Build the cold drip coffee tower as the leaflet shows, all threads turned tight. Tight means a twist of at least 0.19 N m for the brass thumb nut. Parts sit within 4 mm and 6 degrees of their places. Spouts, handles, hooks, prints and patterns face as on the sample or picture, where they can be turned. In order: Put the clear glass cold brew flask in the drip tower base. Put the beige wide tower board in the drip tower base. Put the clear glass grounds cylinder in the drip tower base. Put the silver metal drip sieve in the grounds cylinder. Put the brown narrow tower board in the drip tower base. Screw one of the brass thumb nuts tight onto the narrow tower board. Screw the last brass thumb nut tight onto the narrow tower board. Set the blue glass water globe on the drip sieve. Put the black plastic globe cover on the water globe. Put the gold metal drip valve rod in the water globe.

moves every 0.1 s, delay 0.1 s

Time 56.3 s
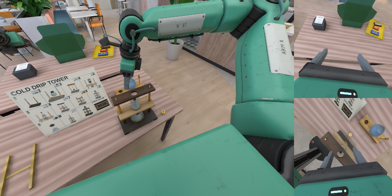C550 R479572336480598501502500600065e582514344 L338558384465568564588500548101e351551260

hold
hold
hold
R515500502500495499482
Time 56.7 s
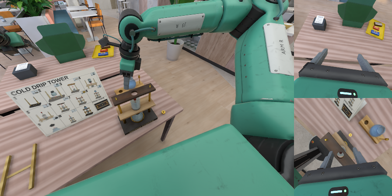C550 R479572336480598501502500600065e582514344 L338558384465568564588500548101e352551260

R529501506500490498500
R542501510500485498500
R549502511501482498500
R552503511501481497500e542516488
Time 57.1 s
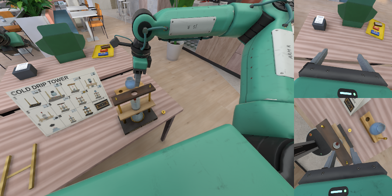C550 R492573339482598498486500599047e592518343 L338558384465568564588500548101e352551260

R550505511501482496500e539514486
R546511509501482497500e534516486
R543519507501481497500e531522488
R538528504501481497500e526523490
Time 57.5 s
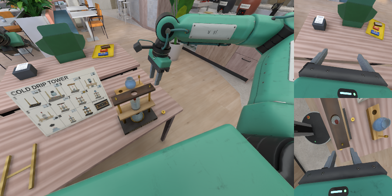C550 R512576344487599495460499591047e609525337 L338558384465568564588500548101e351551260

R534536501501481496500e522521491
R527540498502482497500
R521544497502481497500
R514546496502481497500
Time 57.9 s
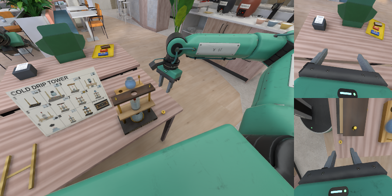C550 R525592344493600495436499577047e619534333 L338558384465568564588500548101e351551260

R509549496503481498500
R505549496503482499500e496517505
R503550495503482498500e492515508
R502549495503482498500e491516509
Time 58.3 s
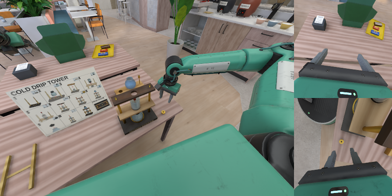C550 R528614343497600497417499556047e621543333 L338558384465568564588500548101e351551260

R502548496502483498500e491517509
R502541497502488499500
R501531497501493500500
R500515498
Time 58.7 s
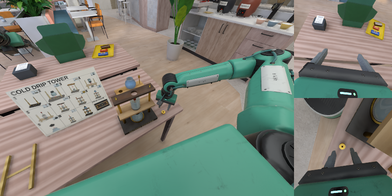C550 R529633342500600500407500537047e617549336 L338558384465568564588500548101e351551260

hold
hold
hold
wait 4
R500503500501504500500
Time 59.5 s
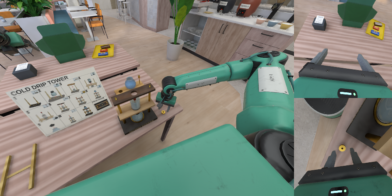C550 R529635342500600499407500536047e617551337 L338558384465568564588500548101e351551260

R501507500501509500500
R502511499500513499500
R502512499500514500500
R502513499500512500500
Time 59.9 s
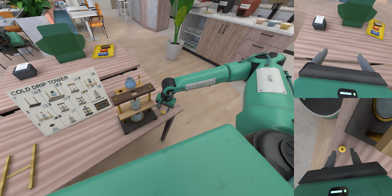C550 R529638342500600500411500546047e616553337 L338558384465568564588500548101e351551260

R502513499500509500500
R501512499
R500511499501501500500
R500506500
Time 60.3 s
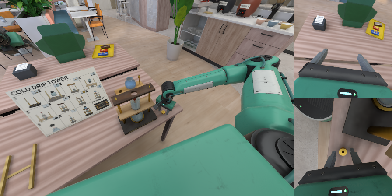C550 R530644342500600500418500558047e616556337 L338558384465568564588500548101e351551260

hold
hold
R501499499
R501499499500500500460
R500499499500500500460
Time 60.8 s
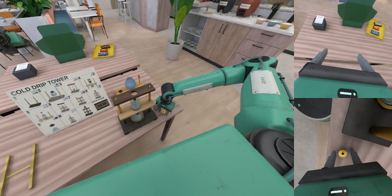C550 R530646342500600501418500558047e616557338 L338558384465568564588500548101e351551260

R500499499500500500460
R500499499500500500473
R501497500
R501484500500499500500e501491499 Le502500503
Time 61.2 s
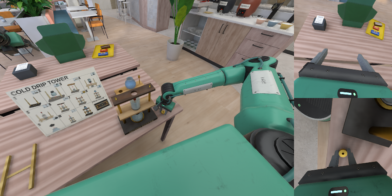C550 R530646342501600500418500558027e616557338 L338558384465568564588500548101e351551260

R501469501500497500500e505484498
R503455503500492500500e508479494 Le501499501
R505448505500486500500e511478491
R505447507500483500500e510479491
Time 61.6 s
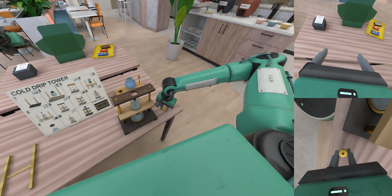C550 R530635342500600500415500553027e618552336 L338558384465568564588500548101e351551260

R503448506500481500500e506480493
R499448506500481500500
R495450503499481499500
R489451501499481499500
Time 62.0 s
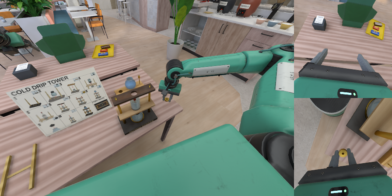C550 R531612345500600501404499528027e622543332 L338558384465568564588500548101e351551260

R485450499500480500500e486477506
R482451498500481500500
R480451497500481500500
R477455496500481500500
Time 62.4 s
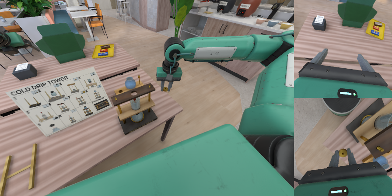C550 R525591346500600500400500500027e617533334 L338558384465568564588500548101e351550260

R473458495500481500500
R467466493500481500500e466479514
R462475491500481500500e461481515
R468490492500486500500e468490513
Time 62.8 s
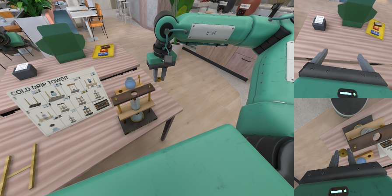C550 R514574344500600500404500471027e606525339 L338558384465568564588500548101e351550260

R479503494500491500500e477499510
R491506497500496501500e490502505
hold
hold
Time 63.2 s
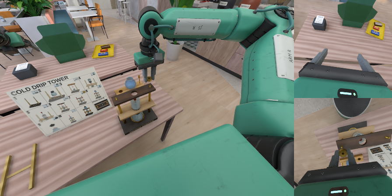C550 R504572342501600500410501457027e596522343 L338558384465568564588500548101e352550260

hold
R502504499
R503509499
R504511500
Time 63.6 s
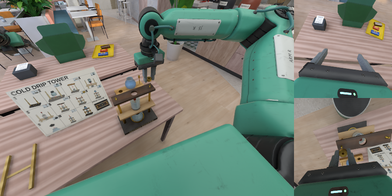C550 R504573342500600500410500457027e596522343 L338558384465568564588500548101e351550260

R504511499
R503511499
R502510499
R501509499
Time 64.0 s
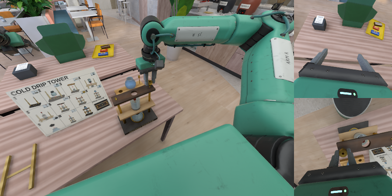C550 R505578342500600500410500457027e597525343 L338558384465568564588500548101e351550260

R501509499
hold
hold
hold
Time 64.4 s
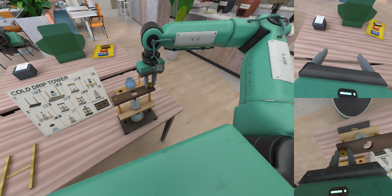C550 R505581342500600500410500457027e597526344 L338558384465568564588500548101e351550260

R501502500500522500505
R501502500500544500500e498492498
R501502500500554500500
R501502500500554500500
